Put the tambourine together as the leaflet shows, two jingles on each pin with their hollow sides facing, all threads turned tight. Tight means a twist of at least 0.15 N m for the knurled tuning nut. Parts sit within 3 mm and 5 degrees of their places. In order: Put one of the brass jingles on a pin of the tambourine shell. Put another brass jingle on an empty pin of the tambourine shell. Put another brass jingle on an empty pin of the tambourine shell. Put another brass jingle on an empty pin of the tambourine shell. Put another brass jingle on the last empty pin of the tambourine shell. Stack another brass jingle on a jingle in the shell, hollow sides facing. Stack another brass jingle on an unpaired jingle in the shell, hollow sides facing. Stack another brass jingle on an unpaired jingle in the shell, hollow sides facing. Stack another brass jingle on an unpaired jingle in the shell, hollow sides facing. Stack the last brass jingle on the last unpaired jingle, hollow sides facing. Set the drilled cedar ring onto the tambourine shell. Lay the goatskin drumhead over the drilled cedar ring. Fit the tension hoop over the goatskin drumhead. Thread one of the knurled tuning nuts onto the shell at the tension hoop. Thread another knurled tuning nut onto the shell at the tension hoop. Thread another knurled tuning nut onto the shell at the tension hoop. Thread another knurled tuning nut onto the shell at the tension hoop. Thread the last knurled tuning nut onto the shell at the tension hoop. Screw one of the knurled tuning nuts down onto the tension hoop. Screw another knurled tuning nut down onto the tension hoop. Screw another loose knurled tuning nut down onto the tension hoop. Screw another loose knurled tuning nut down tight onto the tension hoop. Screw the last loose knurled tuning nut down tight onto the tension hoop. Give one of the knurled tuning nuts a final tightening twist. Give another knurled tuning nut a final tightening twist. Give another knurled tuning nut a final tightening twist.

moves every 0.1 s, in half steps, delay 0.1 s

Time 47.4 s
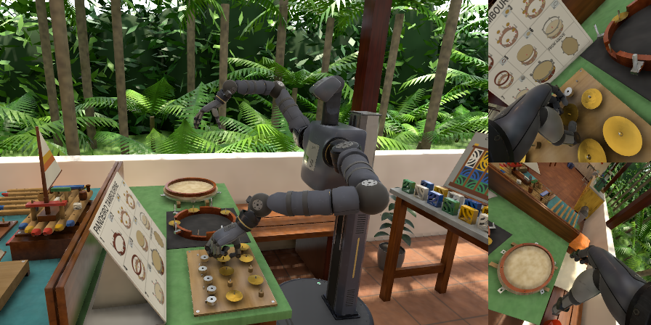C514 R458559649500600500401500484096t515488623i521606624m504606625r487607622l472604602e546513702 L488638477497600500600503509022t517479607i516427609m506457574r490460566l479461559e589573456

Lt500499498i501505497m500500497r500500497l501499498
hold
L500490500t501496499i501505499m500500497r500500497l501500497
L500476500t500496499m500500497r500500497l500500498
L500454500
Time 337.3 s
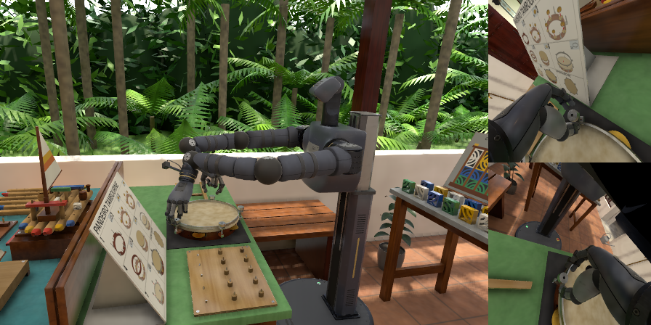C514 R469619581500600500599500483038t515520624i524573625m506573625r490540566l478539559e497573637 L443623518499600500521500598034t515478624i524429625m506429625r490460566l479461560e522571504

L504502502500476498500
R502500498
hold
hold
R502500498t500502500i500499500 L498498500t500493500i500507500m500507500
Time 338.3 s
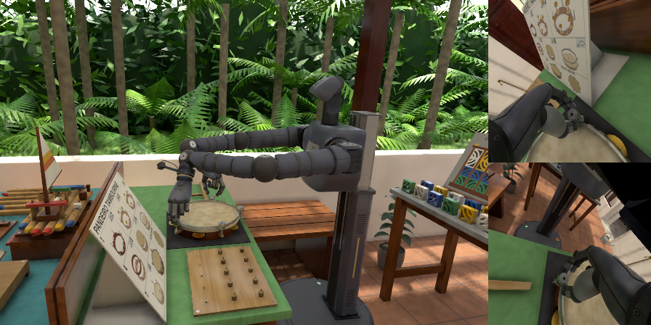C514 R470621580500600500599500483029t515527624i524571625m506570625r490540565l478539559e498574637 L443623518500600500523500597019t515470624i523436625m506436624r490460565l479461559e521571507

R500514500i500501500 L500500498500582500500r500500497l501500497
R500510498t500497500 L500500498500596500500t501485495i499507498r500500497
L500500498502602500500m500505499r500500497l501499497e554496416
R500502500 L500500498502604500500r500500497
L500498498502602500500r500499497l500500498
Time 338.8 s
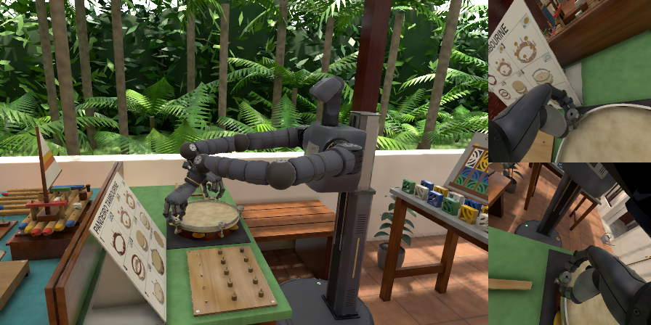C514 R470624580500600500599500483035t515522624i524572625m506571626r490540566l479539560e498576637 L443624518501600500585499553017t516469624i523437625m506438624r490460560l479460555e531570489

L500500498502598500500l500500498e540500456
L500500500500590502500
L498498500500582502500t499486496i499508498r499499498l500499498
L498500500502578500500t499487496
L498500500502576500500i499507498r500499499l500499499
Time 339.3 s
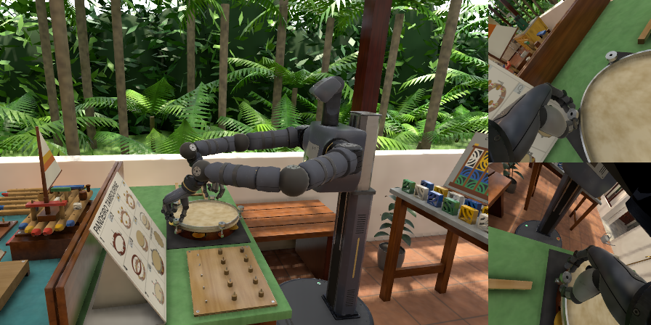C514 R470624580500600500599500483035t515522624i524572625m506571626r490540566l479539560e498576637 L443624518501600500593499465017t516469624i523437625m506438624r490459557l479460551e539572480

L500500500500576500500t500485496i499507498r500498499l500499499
L500500500500572500500
L498500500500564500500
L500500500500546502500
L500500500500522502500
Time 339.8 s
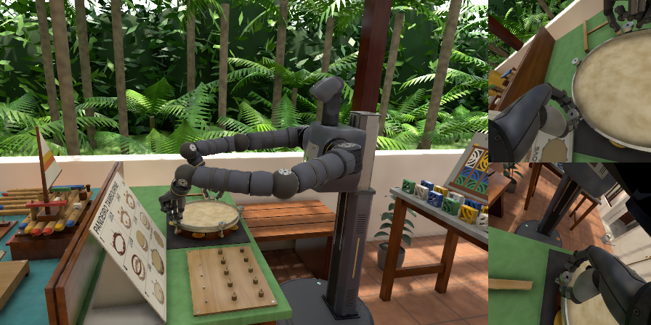C514 R470624580500600500599500483035t515522624i524572625m506571626r490540566l479539560e498576637 L443624518500600500560500420017t516469624i524437625m506438624r490457556l478459551e533576487

Lt499488496i499506498m500504498
Lt498491497i499505499m500503499
hold
Rt500508500i500493500m500491500
Rt500512500i500489500m500488500 L500500500
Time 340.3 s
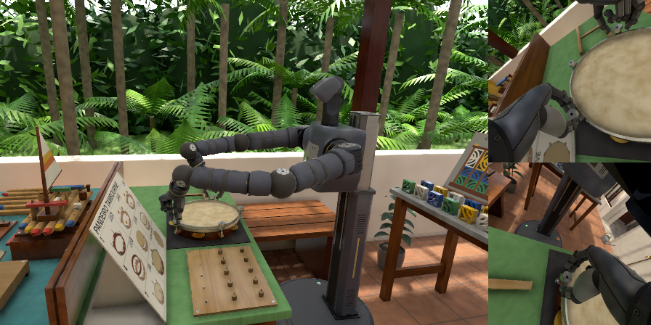C514 R470624580500600500599500483034t515522624i524571625m506571626r490540566l479539560e498576637 L443624518500600500555500417018t515470624i523437625m507437625r490457556l478459551e532577489

R498500500i500489500m500494499
Rt500498500i500496500m500495499
Rt500503499i499500500
Rt501510497i499497499m500494498r500500498l500500498
Rt501518495i499494498m500492497r500500497l501500497
R500500502t501518494i499493497m500492496r500500497
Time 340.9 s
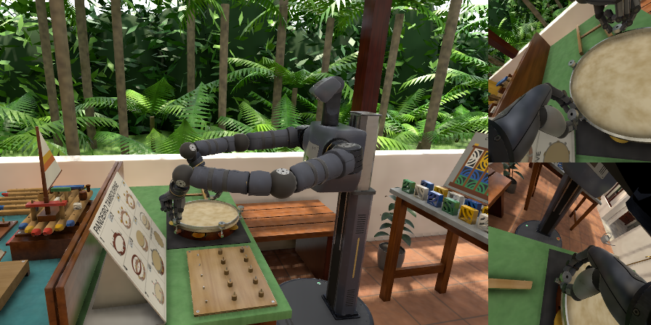C514 R470624580500600500599500483018t515529624i523562625m506562625r490540565l478539559e498576637 L443624518500600500555500417018t515470624i523437625m507437625r490457556l478459551e532577489

R500500502500506500500i499492497m499491496r500500497l501501497
R500500500500518500500t502517495r500500497
R500500500500536500500i499493498r500500497l500500498
R500500500500554500500r500500497l500500498
R500500500500572500500e500516582
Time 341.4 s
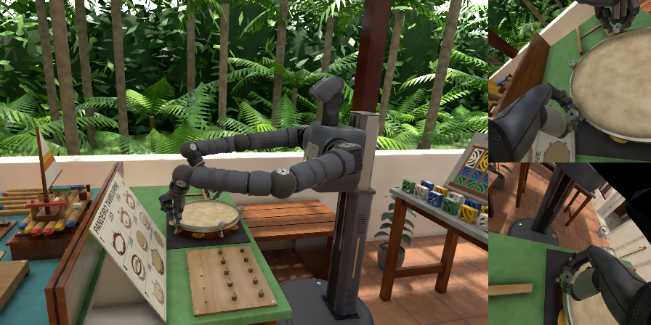C514 R470624580500600500595500469017t515530624i524562625m506561625r490540561l479540555e497577641 L443624518500600500555500417018t515470624i523437625m507437625r490457556l478459551e532577489

R500500502500592500500r500501497l500501498 Le498494500
R500500502500602500500
R500500502498606500500e517504605
R500500500498602500500t501517495i499492498r500501499l500501498 Lt500491497
R500500500498596500500
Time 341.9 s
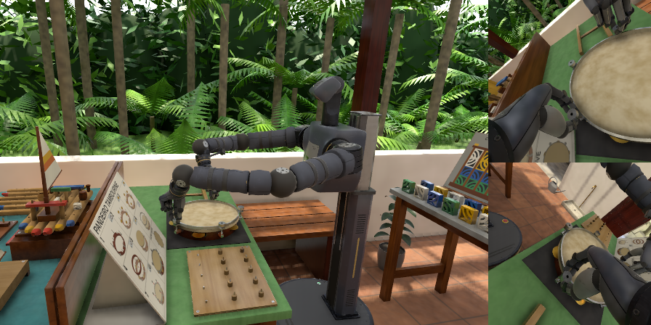C514 R470624580500600501540501408017t515530624i524562625m506561625r490541557l478541552e500580667 L443624518500600500555500417018t515470624i523437625m507437625r490457556l478459551e532576489

R500500500500590500500
R500500500500586500500r500501499
R500500500500582500500
R500500500500584500500
R500500500500588500500
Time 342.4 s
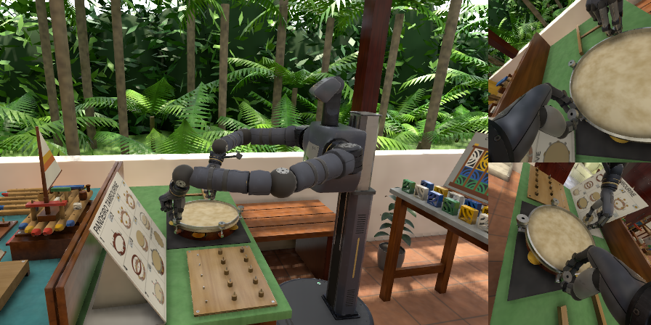C514 R470624580500600501458501409017t515530624i524562625m506562625r490542556l478542551e503575679 L443624518500600500555500417018t515470623i523437625m507437625r490457556l478459551e532576489

R500500500498590500500
R500500500498598500500
R500500500500604500500
R500500500502606500500
R498498500502602498500
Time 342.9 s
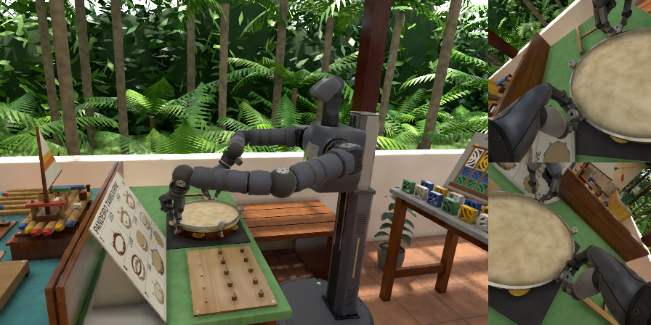C514 R470624580500600499403500474017t515530624i524562625m506562625r490542556l478542551e499576669 L443624518500600500555500417018t515470623i523437625m507437625r490457556l478459551e532576489

R500498500500584500500e492506424
R500500500500562500500e495492444
R500498500502532500500
Lt501491498m499504498
hold
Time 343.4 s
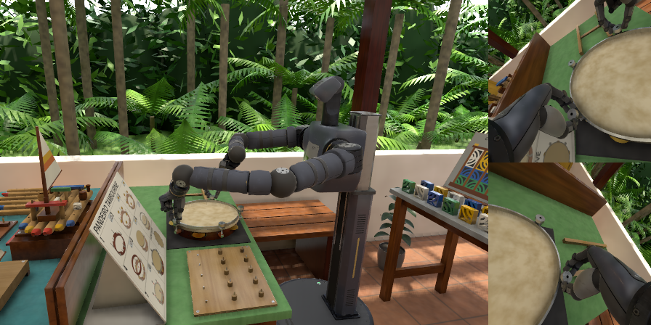C514 R470624580500600500408500539017t514530624i524562625m506562625r490542556l478542551e497577651 L443624518500600500555500417018t515470623i523437625m507437625r490457556l478459551e532576489

hold
Lt500490498i500506498
hold
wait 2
R500498500500498500500t502512497i499494498m500493498r500501500e498486502 L500500500500498500500t500493498i499504499m500503499
R500498500500494500500t501503499i500498499m500498499r500501500e498480508 L500500500500494500500t500498500i500501500m500501500
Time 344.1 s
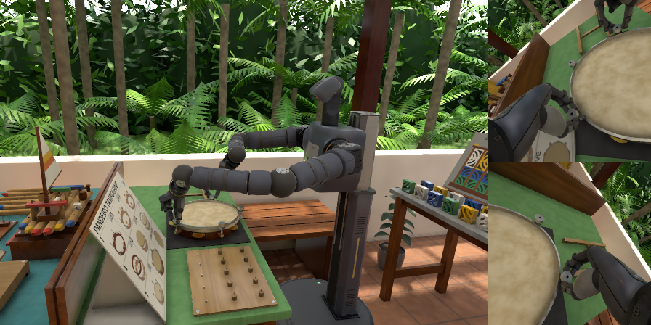C514 R470624580500600500408500539017t514530624i524561625m506562625r490542556l478542551e497577651 L443624518500600500555500417017t515470624i524437625m506438624r490457556l478459551e532576489

R500498500500484500500t500499500i500501500m500501500r500499500e499478518 L500500500500482500500t500501500i500499500m500499500
R500498500500470500500t500498500i500502500m500502500r500499500 L500500500500470500500t500502500i500498500m500498500
R500500500500448500500t500497500i500504500m500504500 L500500500500450500500t500503500i500496500m500496500
R500502502500430498500t500497500i500505500m500505500 L500500500500430500500t500504500i500495500m500495500
R502500502500424498500t500495500i500507500m500507500r500498503l500499501 L500498502500424500500t500505500i500495500m500495500r500501502l500501501
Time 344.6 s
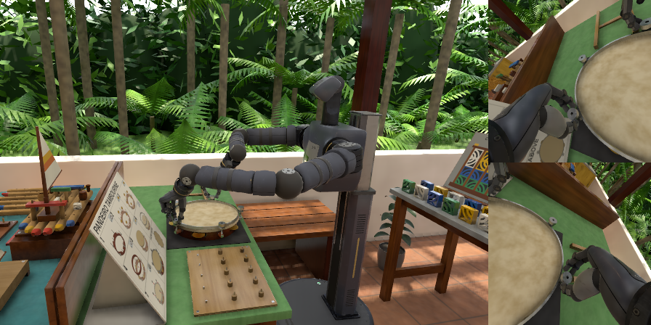C514 R470624580500600500400500509024t515526624i524565625m506565626r490542556l478542550e497573657 L443624518500600500578500438024t515473624i524434625m506434624r490457556l478459551e536575484

R502498502498422500500r500499506l501498505 L502498504500424500500m500496501r500502506l500502505
R500500500498420500500l500499504 L502500502502422500500i499498500r500501505l500501504
R500500500500416500500r500500503l501499506 L500500500502420500500r500503504l501501506
R500500500500416500500r500500502e514488547 L498500500500418500500m501499500r500502504
R500500500498420498500i499500500r500500502l501499504e509466532 L498498500500422500500l501501504e473490529
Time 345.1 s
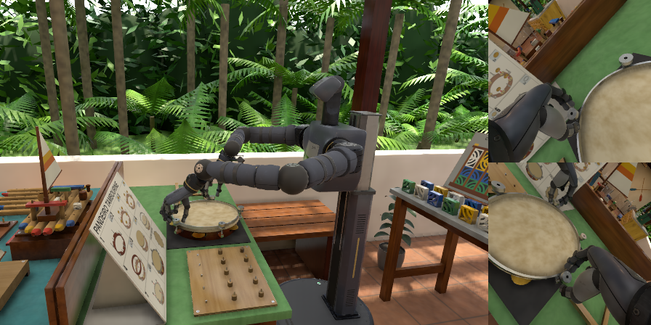C514 R470624580500600501422501437034t514522624i524571625m506571626r490540562l479540557e501573674 L443624518500600500600500506033t515477624i523429625m506430625r490460562l478461557e539570480

R500500502498424498500r500500502l500500502 L500498500500426500500l500500502
R498498502498426500500r500500502l500500501 L500498500500428500500r500499501l500500501
R500502500500428500500r500500502e496488494 L500502500498430500500r500499501
R498500500500428500500 L498500502498430500500r500499501e461494554
R498498498500422500500 L500500500500426500500
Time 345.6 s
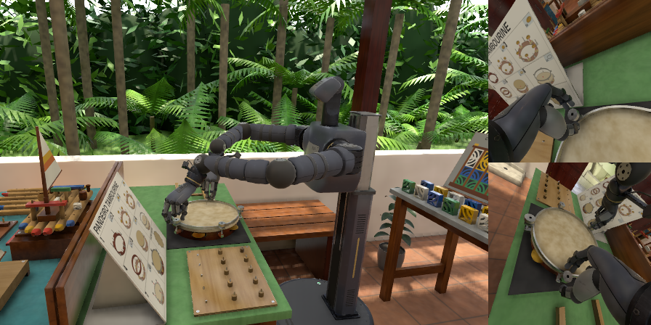C514 R469623581500600501488501401034t514522624i523571625m506571626r491540566l479539559e501568677 L443624518500600500569500573033t515477624i523429625m507429625r490460565l478461560e528568492

R502502500500414500500 L500500500500418500500
R500500500500406500500 L500502502500416498500
R500500500500400500500e480514411 L500500502500428498500
R502500498500398500500 L502500502500448500500
R502500498500396500500 L502500500500472500500
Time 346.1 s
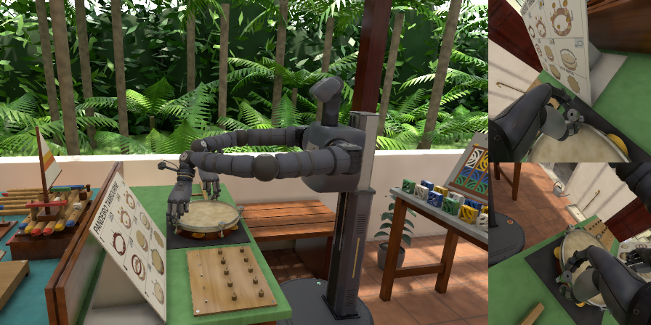C514 R469624581500600500562500421034t514522624i523571625m506571626r491540566l479539559e498574663 L442623518500600500512500599033t515477624i523429625m507429625r490460566l479461560e520570509

R502500498500402500500e497488390 L502500498500492500500
R500498500502420502500
R500498500502444502500 L500500500
R500500502502472500500
hold
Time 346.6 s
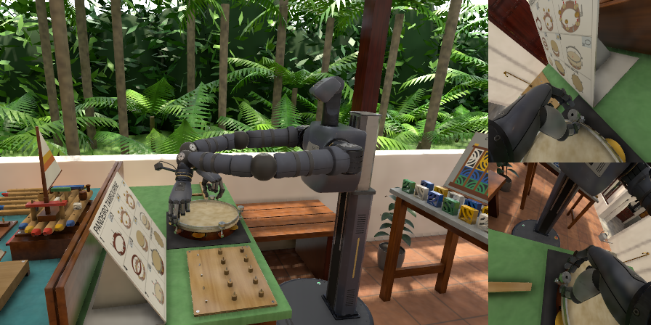C514 R470624580501600499598499481034t514522624i523571625m506571626r491540566l479539559e497573638 L443624518500600500504500600033t515477624i523429625m507429625r490460566l479461560e519570513

hold
hold
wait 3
R500502500
hold
hold
